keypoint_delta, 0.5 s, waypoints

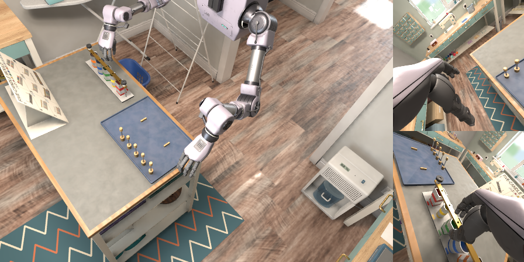R -367 1130 1262, 0 100 0, -24 0 -97, 39, tips 15 20 124, 23 73 126, 5 74 125, -11 40 66, -27 38 59. L 72 1000 558, 0 100 0, 75 0 67, 96, tips 15 12 123, 26 -105 124, 5 -106 125, -16 -106 122, -40 -102 103. Base. Camera 1292, 7 82 57, 100 -9 0

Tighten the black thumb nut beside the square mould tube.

R500500500501500504499500495t499500500i500500500m500500500r500500499l500500500 L500500500500500500500500500 B486596590
